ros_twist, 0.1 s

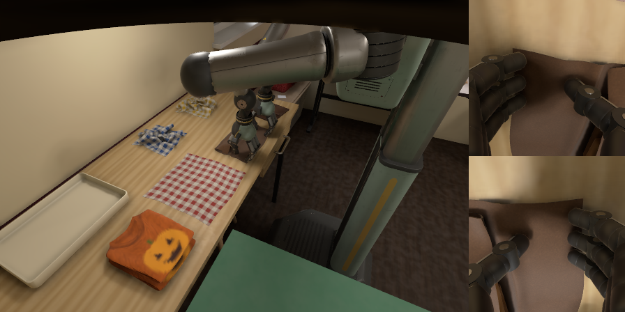R 388 -90 799, 0 0 -100, -100 3 0, 37, tips 0 -27 145, 23 28 147, 0 28 147, -23 28 147. L 396 103 798, 1 0 -100, 100 -4 1, 36, tips 0 26 144, 23 -28 146, 0 -28 146, -23 -28 146. Base. Camera 93 842 1446, 32 -70 -64, -91 -42 1

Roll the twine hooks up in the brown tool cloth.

right_twist: {linear: {x: 0.008, y: 0.002, z: 0.004}, angular: {x: 0.00, y: 0.00, z: 0.00}}
right_gripper: {position: 0.030}
right_thumb: {thumb_x: 0.000, thumb_y: 0.000, thumb_z: 0.000}
right_index: {index_x: 0.000, index_y: -0.018, index_z: 0.004}
right_middle: {middle_x: 0.000, middle_y: -0.018, middle_z: 0.004}
right_ring: {ring_x: 0.000, ring_y: -0.018, ring_z: 0.005}
left_twist: {linear: {x: 0.005, y: -0.001, z: 0.000}, angular: {x: 0.00, y: 0.00, z: 0.00}}
left_gripper: {position: 0.030}
left_thumb: {thumb_x: 0.000, thumb_y: 0.000, thumb_z: 0.000}
left_index: {index_x: 0.000, index_y: 0.000, index_z: 0.000}
left_middle: {middle_x: 0.000, middle_y: 0.000, middle_z: 0.000}
left_ring: {ring_x: 0.000, ring_y: 0.000, ring_z: 0.000}
cmd_vel: {linear: {x: 0.000, y: 0.000}, angular: {z: 0.00}}
